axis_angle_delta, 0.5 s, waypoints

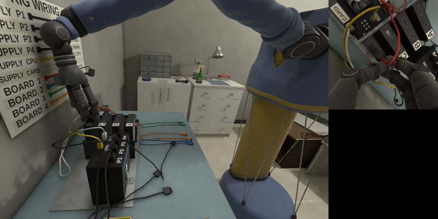R 292 -1134 974, 8 23 -97, 61 76 23, 0, tips 0 -4 174, 15 14 178, -15 3 175. Base. Camera 787 -901 1231, -91 9 -41, 7 100 7

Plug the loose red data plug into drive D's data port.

position: -0.1 -0.1 0.4; rotation: -0.86 -0.10 -0.49 0.2; gripper: 2.6; thumb: 0.0 -2.3 0.3; index: 0.0 1.0 0.0; middle: 0.0 1.8 0.3
base: 0.0 0.0 0.0
